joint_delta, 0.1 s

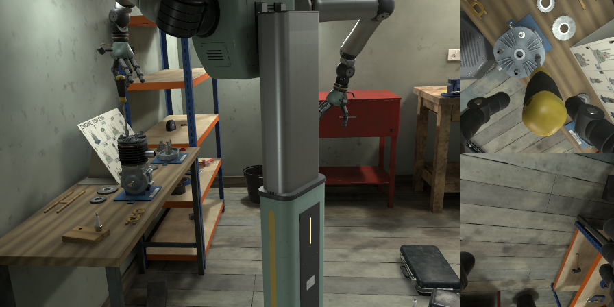R joints 84 137 -120 105 -44 7 6, 94 -634 203, 26 5 -96, 62 76 21, 117, tips 0 -68 145, 23 67 147, 0 67 147, -23 67 147. L joints 120 8 -121 82 -71 30 -27, 589 70 443, 2 7 -100, 99 -11 2, 50, tips 0 35 145, 23 -103 129, 0 -33 147, -23 -102 129. Torso joints 922. Base. Camera -784 1034 596, 64 -72 -27, -76 -65 -5

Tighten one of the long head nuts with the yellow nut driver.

R500499500499500501499501t500499500i500499500m500500500r500499500 L488516517492492506771501t500500501i500500501m500500500r500500500 B500500500
